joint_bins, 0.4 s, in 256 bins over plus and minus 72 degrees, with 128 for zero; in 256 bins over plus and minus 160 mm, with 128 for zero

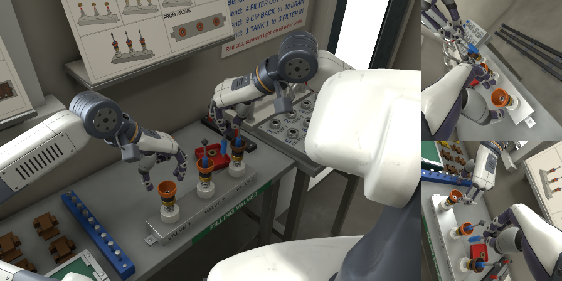R joints 86 18 -59 99 79 -77 -4, 521 70 1049, 24 5 -97, 20 97 10, 0, tips 15 41 124, 24 51 125, 6 53 125, -10 42 60, -21 40 54. L joints 93 71 -80 120 106 -65 -13, 452 214 967, -1 0 -100, -47 88 1, 53, tips 15 -13 125, 24 -81 126, 6 -81 126, -10 -40 66, -22 -39 59. Torso joints 588. Base. Camera -88 152 1484, 79 -6 -61, -8 -100 0

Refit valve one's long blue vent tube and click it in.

134 108 122 126 120 125 147 0 128 128 128 128 128 128 128 128 128 128 128 128 128 128 128 132 148 137 130 144 114 114 141 128 128 128 128 128 128 128 128 128 128 128 128 128 128 128 128 128 128 128
